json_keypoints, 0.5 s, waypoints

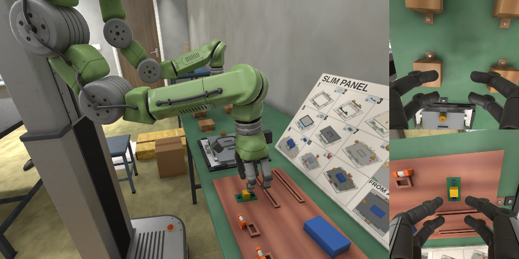R 458 -262 59, 12 1 -99, -4 100 0, 34, tips 18 -25 146, 18 25 146, -18 25 147, -18 -25 146. L 460 266 99, 0 0 -100, 99 13 0, 45, tips 19 30 130, 18 -30 130, -18 -30 130, -18 30 130. Base. Camera 303 -667 411, 3 91 -42, 99 -7 -8
{"right": {"points": [443.8, -262.7, 178.6, 459.0, -288.8, 59.3, 456.6, -234.6, 59.5], "thumb": [18.2, -24.7, 146.4], "index": [18.4, 25.5, 146.1], "middle": [-18.4, 24.8, 146.5], "ring": [-18.4, -24.6, 146.4]}, "left": {"points": [460.5, 265.8, 218.8, 492.4, 269.9, 98.8, 428.3, 261.4, 98.8], "thumb": [18.6, 30.4, 130.2], "index": [18.4, -30.2, 130.5], "middle": [-18.4, -30.0, 130.4], "ring": [-18.4, 30.2, 130.4]}, "base": [0.0, 0.0, 0.000]}

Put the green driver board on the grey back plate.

{"right": {"points": [443.4, -261.3, 143.9, 459.2, -287.2, 24.7, 456.4, -233.1, 24.8], "index": [18.4, 25.4, 146.2], "middle": [-18.4, 25.0, 146.5], "ring": [-18.4, -24.5, 146.3]}, "left": {"points": [460.4, 266.2, 218.7, 492.4, 270.3, 98.7, 428.2, 261.7, 98.8], "thumb": [18.6, 31.1, 130.2], "index": [18.4, -29.6, 130.3], "middle": [-18.4, -30.1, 130.3], "ring": [-18.4, 29.8, 130.3]}}
